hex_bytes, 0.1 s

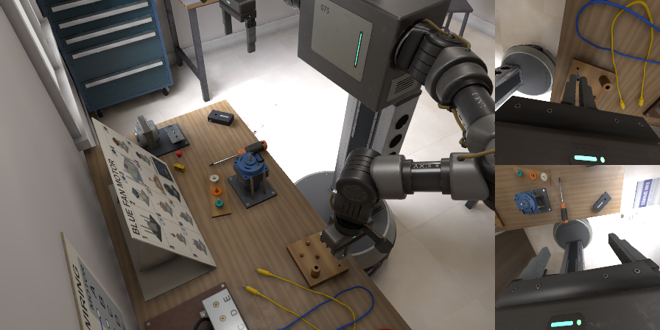R -47 519 949, 0 100 0, -53 0 85, 110. L 186 819 457, 0 100 0, -86 0 -51, 8. Base. Camera 895, -4 74 68, 100 5 0

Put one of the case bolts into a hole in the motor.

8008008008008008000007FA7FE6EB8008017A0EED800800800
